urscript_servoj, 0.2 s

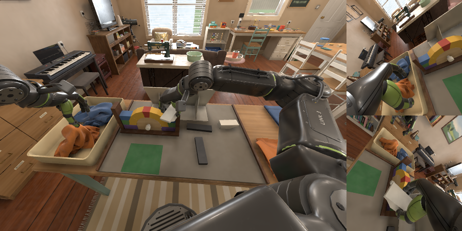R joints 95 55 -83 124 75 -68 24, 445 -144 1040, 11 -13 -99, 71 70 -1, 40, tips 15 18 124, 24 73 125, 7 73 125, -10 43 55, -22 42 50. L joints 86 51 -66 112 68 -86 45, 506 195 1075, 0 2 -100, -98 19 0, 62, tips 14 -8 124, 24 -85 125, 6 -85 125, -10 -40 66, -21 -39 60. Torso joints 409. Base. Head -20 45. Camera 99 -28 1387, 66 -24 -71, -34 -94 0
servoj([1.6661, 0.9603, -1.4510, 2.1604, 1.3126, -1.1898, 0.4266]) # right
rq_move(149) # right
set_thumb([0.015, 0.018, 0.124]) # right
set_index([0.024, 0.073, 0.125]) # right
set_middle([0.007, 0.073, 0.125]) # right
set_ring([-0.010, 0.043, 0.055]) # right
set_little([-0.022, 0.042, 0.050]) # right
servoj([1.5056, 0.8959, -1.1526, 1.9489, 1.1795, -1.4975, 0.7903]) # left
rq_move(90) # left
set_thumb([0.014, -0.008, 0.124]) # left
set_index([0.024, -0.085, 0.125]) # left
set_middle([0.006, -0.085, 0.125]) # left
set_ring([-0.010, -0.040, 0.066]) # left
set_little([-0.021, -0.039, 0.060]) # left
set_torso([0.409])
set_base([0.000, 0.000, 0.0000])
set_head([-0.3486, 0.7852])

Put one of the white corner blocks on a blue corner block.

servoj([1.7276, 0.8565, -1.4856, 2.0739, 1.2322, -1.3044, 0.6755]) # right
rq_move(188) # right
set_thumb([0.016, 0.036, 0.121]) # right
set_index([0.023, 0.064, 0.123]) # right
set_middle([0.006, 0.063, 0.122]) # right
set_ring([-0.011, 0.044, 0.055]) # right
set_little([-0.021, 0.041, 0.051]) # right
servoj([1.5062, 0.8962, -1.1521, 1.9490, 1.1805, -1.4978, 0.7900]) # left
set_middle([0.006, -0.086, 0.125]) # left
set_little([-0.021, -0.039, 0.059]) # left
set_base([0.000, 0.000, 0.0002])
